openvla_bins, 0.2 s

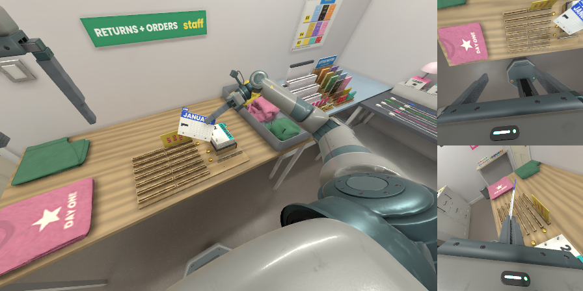R -47 -107 630, -80 58 16, -5 -32 95, 2. L -325 -36 276, 0 66 75, 89 -35 31, 128. Base. Camera 1463, 0 -66 -75

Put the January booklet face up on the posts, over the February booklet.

145 120 138 107 136 147 1 128 128 128 128 128 128 255 128 128 128
